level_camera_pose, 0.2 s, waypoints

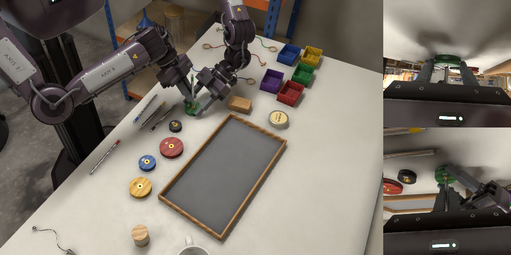R -5 710 720, 50 82 -30, 52 -1 85, 7. L 2 752 717, -66 60 -45, 56 0 -83, 54. Camera 1571, 0 77 64, 100 0 0
R499677430550582470552499585007 L500688429434560455556500417054

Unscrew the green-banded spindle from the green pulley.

R499677429557582492513500599000 L500688429434560456556500417045
